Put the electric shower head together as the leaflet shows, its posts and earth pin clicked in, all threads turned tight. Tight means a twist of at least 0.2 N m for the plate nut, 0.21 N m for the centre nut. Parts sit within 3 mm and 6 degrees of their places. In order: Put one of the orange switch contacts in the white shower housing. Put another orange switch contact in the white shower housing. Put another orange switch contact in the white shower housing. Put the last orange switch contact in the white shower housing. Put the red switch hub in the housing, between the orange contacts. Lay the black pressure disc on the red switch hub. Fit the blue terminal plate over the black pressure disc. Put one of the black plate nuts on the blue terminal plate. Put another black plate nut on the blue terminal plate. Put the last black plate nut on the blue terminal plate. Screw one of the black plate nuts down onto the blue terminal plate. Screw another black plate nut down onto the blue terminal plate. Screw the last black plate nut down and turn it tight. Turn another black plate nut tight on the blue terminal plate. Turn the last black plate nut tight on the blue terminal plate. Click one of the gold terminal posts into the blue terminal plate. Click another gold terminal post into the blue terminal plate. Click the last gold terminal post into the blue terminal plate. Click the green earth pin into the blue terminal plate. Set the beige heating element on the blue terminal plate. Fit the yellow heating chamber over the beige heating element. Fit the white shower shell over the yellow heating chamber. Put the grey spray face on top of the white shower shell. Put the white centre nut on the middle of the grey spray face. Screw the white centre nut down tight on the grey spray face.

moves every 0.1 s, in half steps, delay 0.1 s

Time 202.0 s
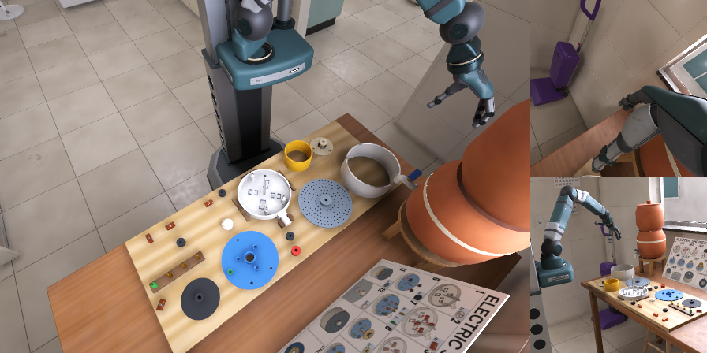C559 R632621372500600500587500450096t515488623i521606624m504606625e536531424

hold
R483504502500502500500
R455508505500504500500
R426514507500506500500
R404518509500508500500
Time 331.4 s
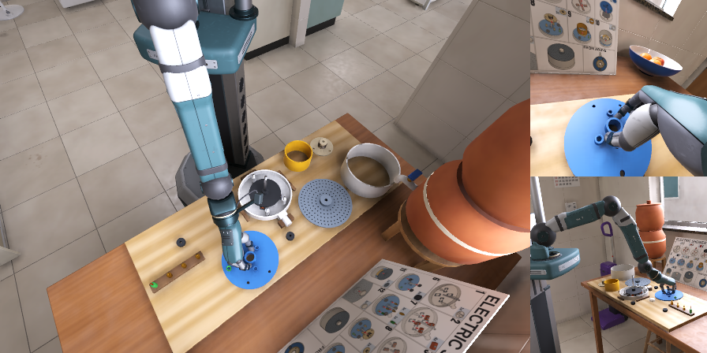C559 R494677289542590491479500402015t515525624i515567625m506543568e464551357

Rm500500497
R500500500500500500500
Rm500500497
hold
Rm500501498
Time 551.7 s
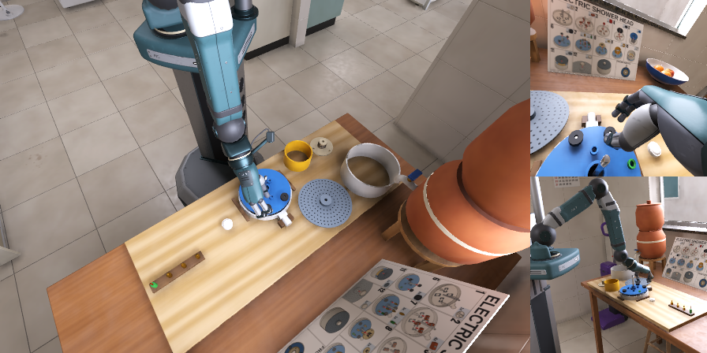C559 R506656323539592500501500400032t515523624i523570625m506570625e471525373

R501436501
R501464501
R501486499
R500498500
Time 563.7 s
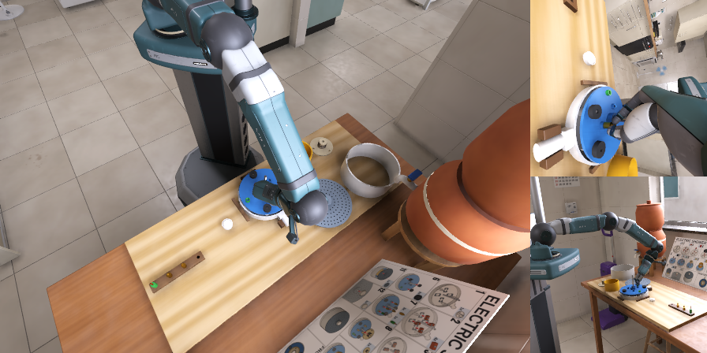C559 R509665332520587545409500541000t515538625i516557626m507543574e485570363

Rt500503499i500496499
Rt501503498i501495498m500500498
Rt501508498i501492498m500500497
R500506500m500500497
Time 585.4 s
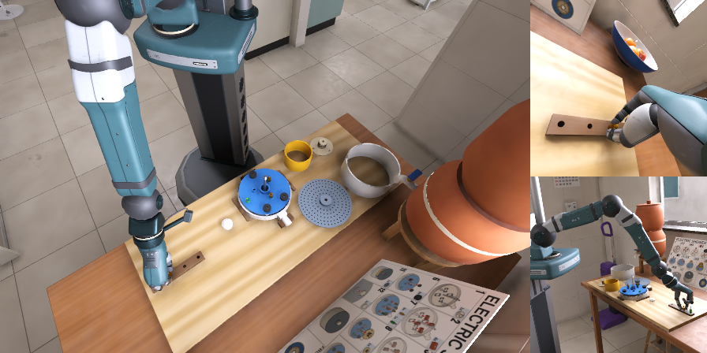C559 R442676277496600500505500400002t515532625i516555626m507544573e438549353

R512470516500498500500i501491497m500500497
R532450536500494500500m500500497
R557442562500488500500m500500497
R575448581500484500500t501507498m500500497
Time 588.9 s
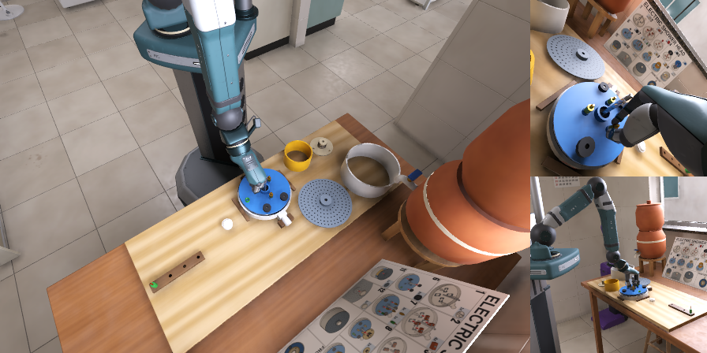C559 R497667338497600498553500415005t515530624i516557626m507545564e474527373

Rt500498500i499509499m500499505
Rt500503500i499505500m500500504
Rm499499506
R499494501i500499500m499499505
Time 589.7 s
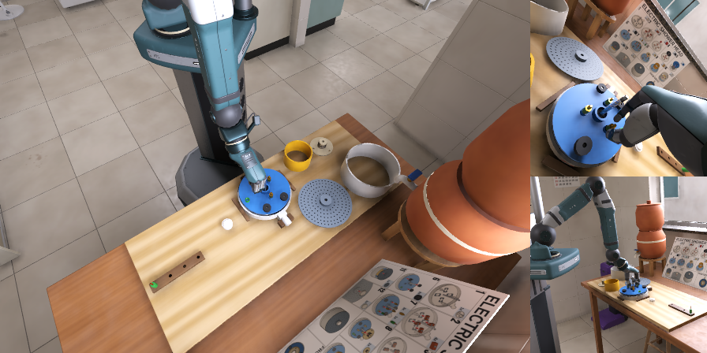C559 R496665339497600498553500415007t515531625i515563625m506543573e473525374

hold
Rt500505500i500495500
hold
Rt501505500i501494500
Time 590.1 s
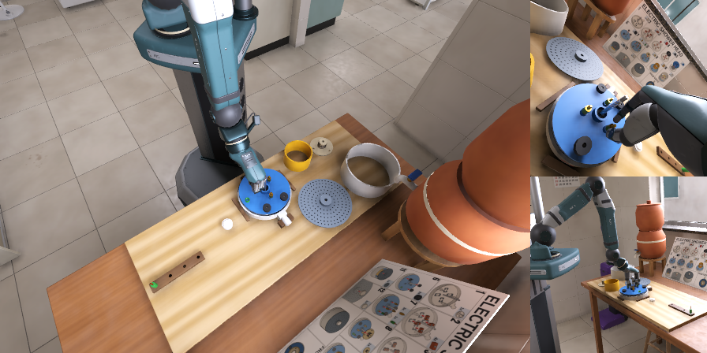C559 R497665339497600498553500415002t515534625i516560626m506543574e473525374

Rt500505500i501494500m500500501
Rt500505500i501494500
Rt500501499i500498499
Rt501504498i501496498m500500498
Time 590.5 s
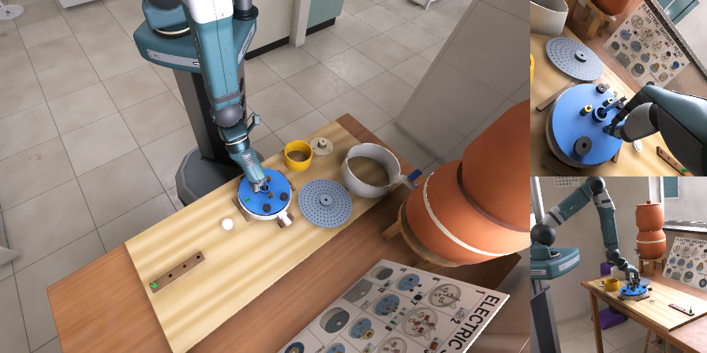C559 R497664339497600498553500415000t515537625i516556626m506543574e473525374

R500500500m500500497
R500502500t501505499i501495499m500500497
R500506500t500505499m500500497
R499512501t500504499m500500497
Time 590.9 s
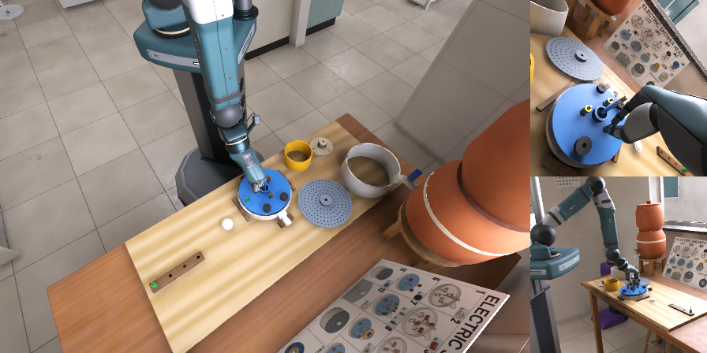C559 R497665339497600498553500415000t515538624i517555626m506543571e473525374

R497518503
R497520503
R497520503
hold
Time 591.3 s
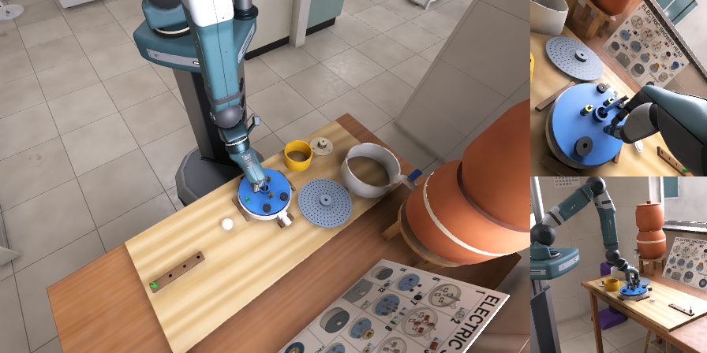C559 R497665339497600497553499415000t515537624i517555626m506543569e473526373

hold
R497508503
R499498501
R500494500
R500490500
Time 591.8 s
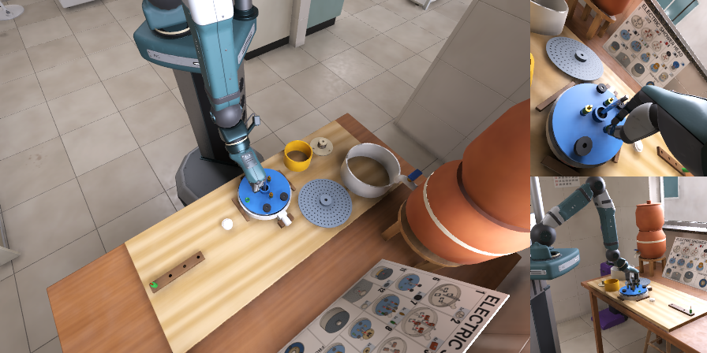C559 R497665339497600498553500415000t515537624i517555626m506543569e473525374

R500486500m500501499
R500486500
R499488501
R497492500
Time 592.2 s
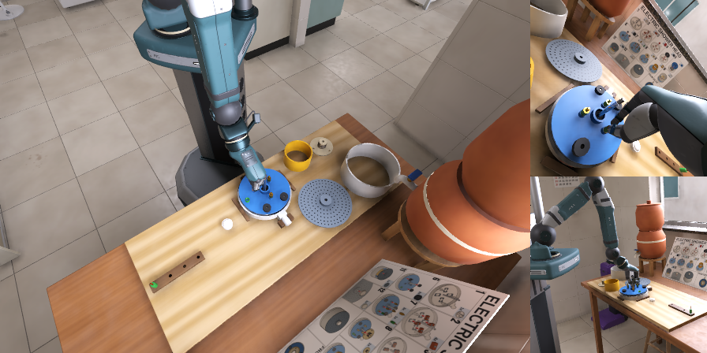C559 R497662339497600498553500415000t515540624i517552625m506544568e472523376

R499496499
hold
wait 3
R500494500
R500490500
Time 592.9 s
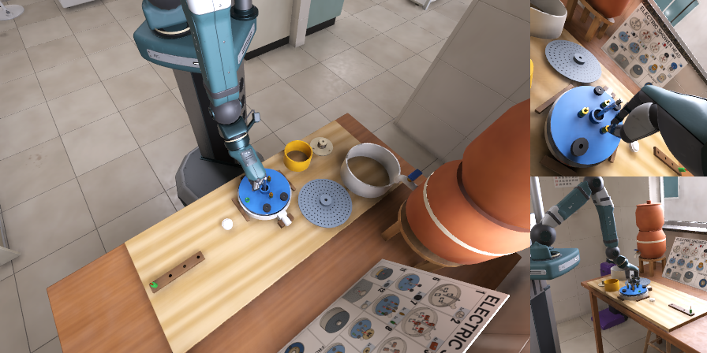C559 R496662339497600498553500415000t515540624i517552625m506544568e472522376

hold
hold
hold
hold
Rt500496501i499507501m500499504
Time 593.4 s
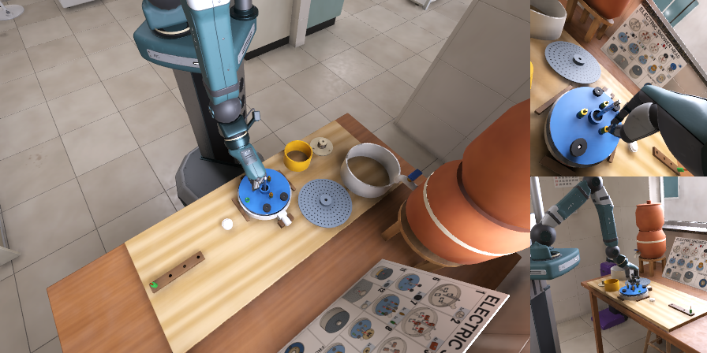C559 R497661339497600498553500415000t515540624i517552625m506544568e471521377

Rt499482504i499522504m499500522
Rt499462503i503539503m499525549
Rt501459499i505537499m499549550
Rt501469496i505525497m501559531
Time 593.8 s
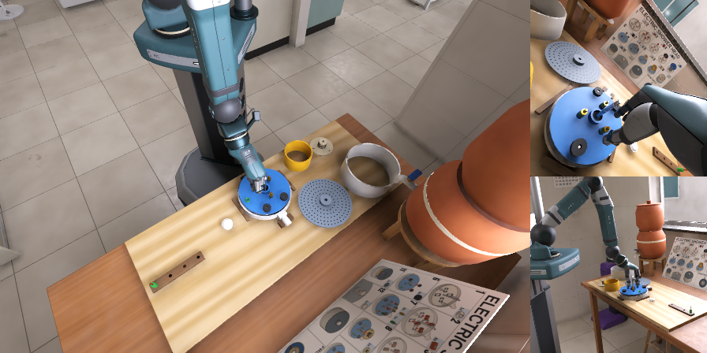C559 R497661339497600498553500415054t515507627i519588629m505565617e471521377

Rt500481496i504513498
Ri503512497m501519500
hold
Ri501506498
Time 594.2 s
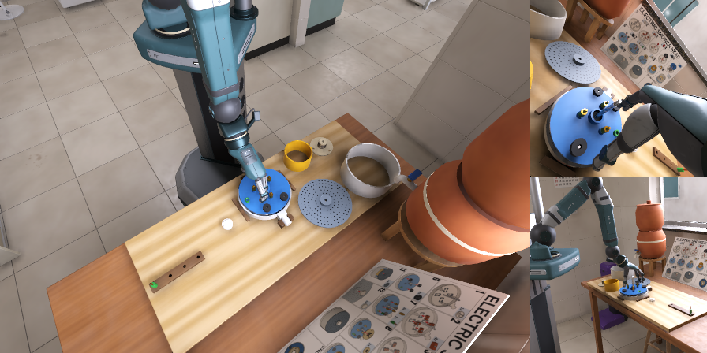C559 R497661339497600498553500415096t515488623i523603625m506605626e471521377

R497500497t500509501i501495500m500495500
R479500478500508500500t500516502i501488501m500489500
R457502455500516500500t500514501m500489500
R432504429500524500500t500511500i500495499m500489500
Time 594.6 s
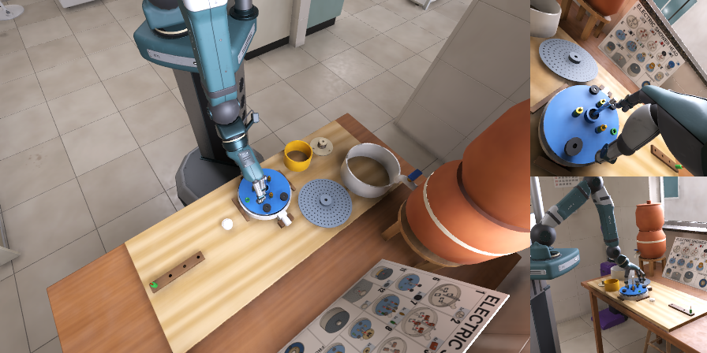C559 R493661334497600498549500413077t515502625i524592627m506596625e469522375

R414506413501530499500t500509500i500493499m500488500
R406506404500532497500t500511500i500491500m500488500
R402506400499530499500t500511500i500491500m500488500
R400506401500528500500t500509500i500490500m500488500
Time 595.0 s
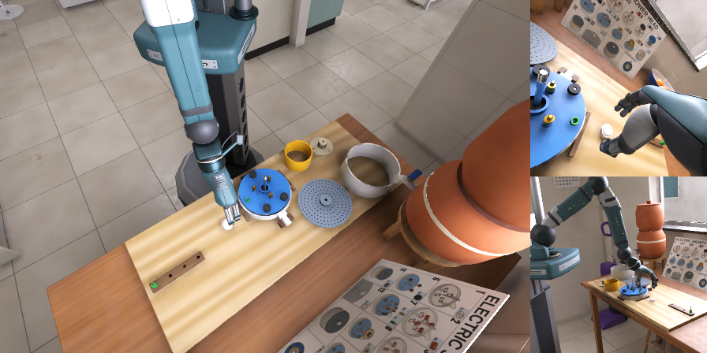C559 R475662315498600500529500404053t515514625i524584626m506581626e457525367

R400504401500526500500t500508500i500490500m500488500
R400504401499526499500t500509500i500488500m500489500
R399504400499524499500t500508500i500493500m500494500
R400506401499522499500t500504499i500493499m500496499
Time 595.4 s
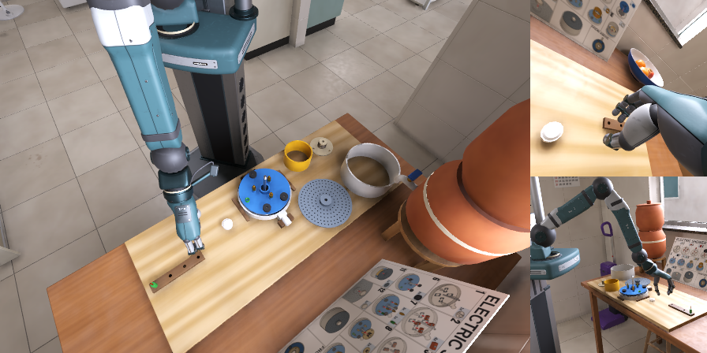C559 R455663294499600500510500401030t515524625i524571626m506568626e445531361

R403506404499520499500t500502499m500498499
R410504414499518499500t500503499i500496499m500497499
R422504427499514499500t500501500i500499500m501500500
R443502446499510499500t500502500m500499500
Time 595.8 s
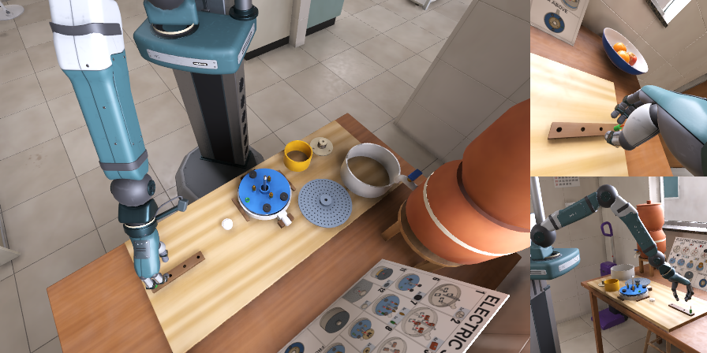C559 R438664276500600501497501400023t515528624i524566625m506565625e436540357

R463502464497506500500t500502500i500499500
R481500483t500499500i500499500m500501500
Rt500499500i500500501
R497500500500500500500i500501500
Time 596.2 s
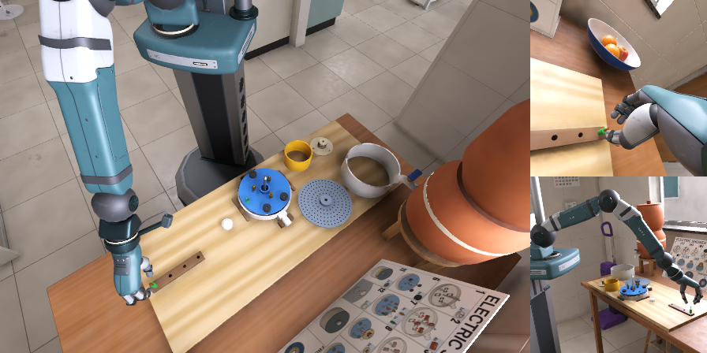C559 R433665271500600500494500400023t515528624i524566625m506566625e434543355

hold
hold
hold
hold
R500514500
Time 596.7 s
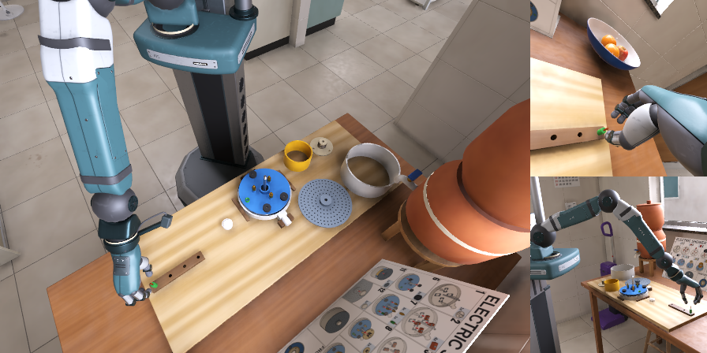C559 R433665271500600500494500400024t515527624i524567625m506567625e434543355

R500530500
R499538499
R500536497
R500532500
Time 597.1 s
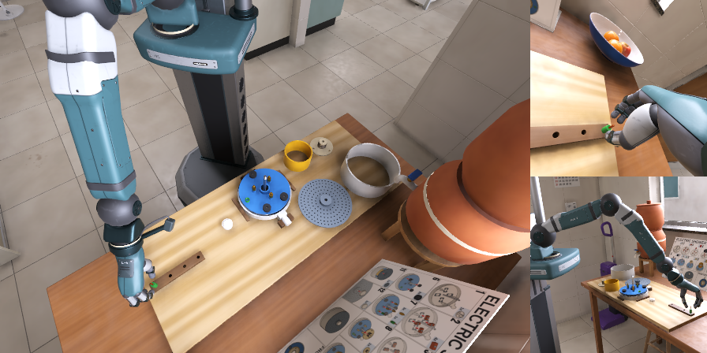C559 R433671271500600500494500400024t515527624i524567625m506567625e434549353

R501526501
R500514500
hold
hold
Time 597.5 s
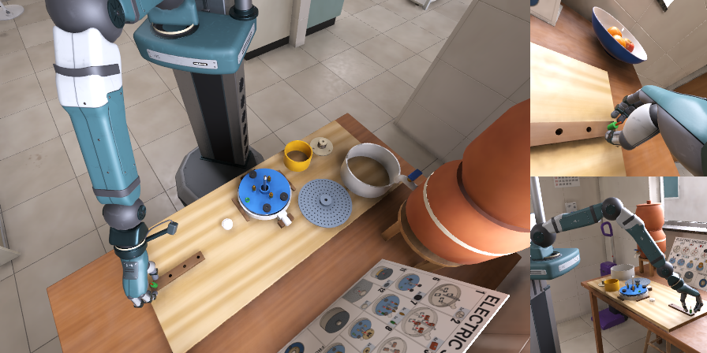C559 R433675271500600500494500400024t515527624i524567625m506567625e434552353

hold
Rt500504500i500496500m500496500
hold
Rt500504500i500496500m500496500
Rt500503500i500496500m500496500
Rt500503500i500496500m500496500
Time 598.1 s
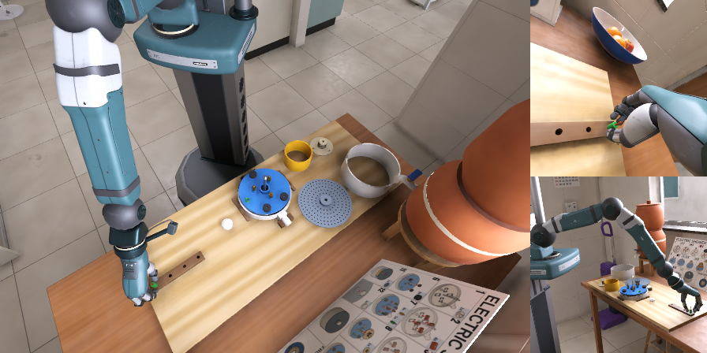C559 R433675271500600500494500400015t515532624i524562625m506562625e434552353

Rt500503500i500495500m500496500
Rt500503500i500495500m500496500
Rt500503500i500495500m500496500
Rt500504500i500495500m500496500
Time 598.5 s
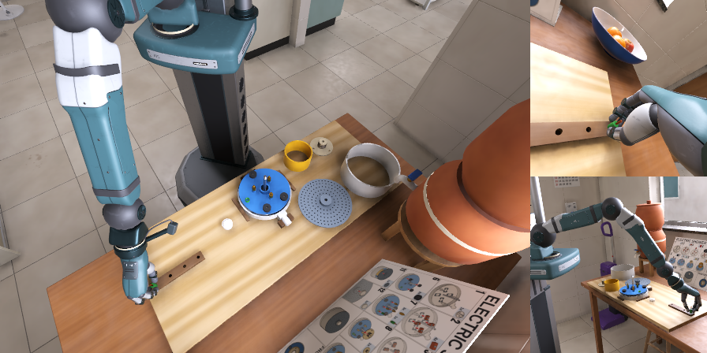C559 R433675271500600500494500400006t515535624i524556626m506557625e434552353

Rt500499500i500499500m500496500
Rt500502499i499499499m500500499
Rt501506498i499497499m500499499
Rt501509498m500499499
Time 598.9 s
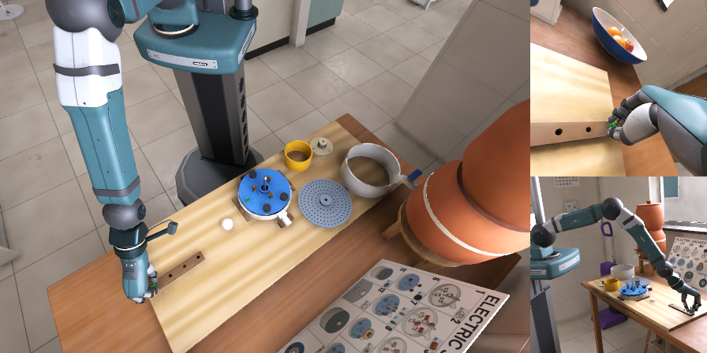C559 R433675271500600500494500400005t515535624i524555625m506556625e434552353

Rm500498499
R506490506i499496498m500497498
R514472514500498500500i499495498m499496499
R536458535500494500500
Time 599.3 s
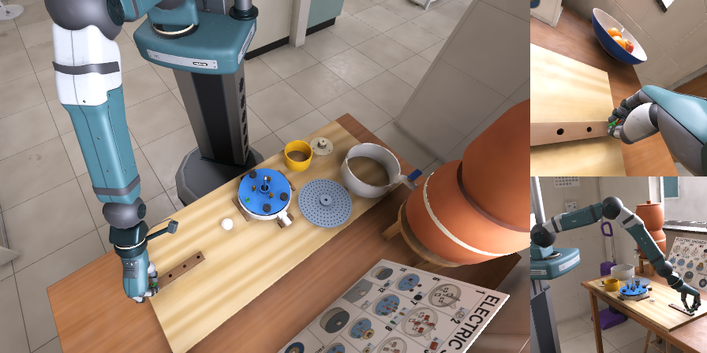C559 R434672272500600500494500400003t515536624i524555625m506555625e434549353

R564458564500488500500t501507498
R583466581500484500500t501508497
R590474588500482500500t501509497i498495498m500497498
R593482588501482499500t501510497i498494498
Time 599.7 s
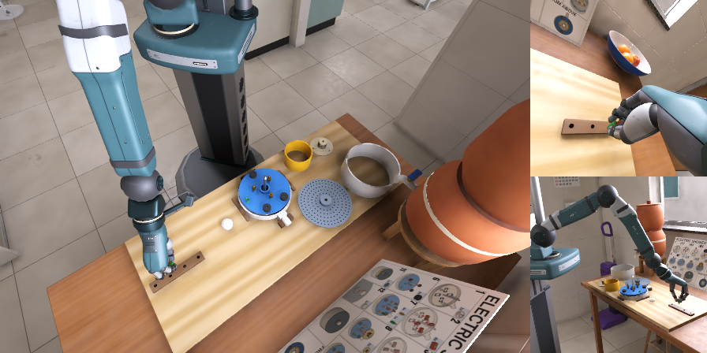C559 R449665288500600499505499400002t515537624i524555625m506554625e442535359

R594490590503480500500t501509497
R595496591503478500500
R595500591501478499500
R598500591501478499500
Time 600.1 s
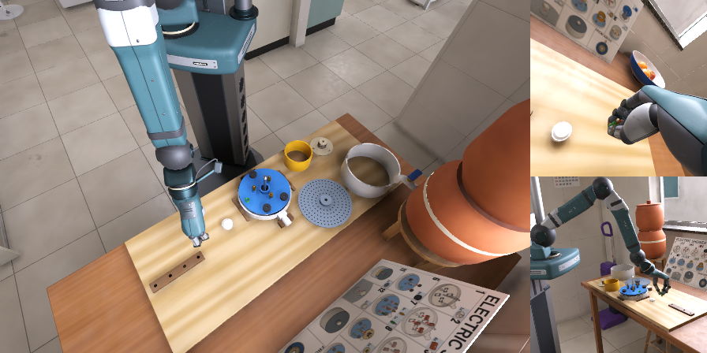C559 R468663306500600499520499402002t515537624i524555626m506555625e452528364

R597502590501476499500
R591500584500476500500
R580500575500478500500
R562500559501482499500
